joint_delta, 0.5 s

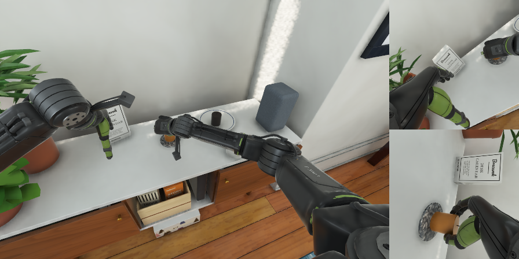R joints 59 25 -69 74 27 -40 -15, 690 -119 57, 61 -34 -71, 50 87 1, 43, tips 15 16 124, 24 74 126, 7 73 126, -10 43 56, -22 42 51. L joints 78 29 -65 108 49 -99 66, 525 80 230, 0 0 -100, -100 0 0, 96, tips 15 12 123, 21 -106 124, 4 -106 125, -13 -107 122, -28 -104 102. Torso joints 134. Camera 112 -29 593, 69 -26 -68, -35 -94 0

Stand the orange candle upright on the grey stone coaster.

R507505502516505485500536t500481500i500520500m500520500r500498504l501498506
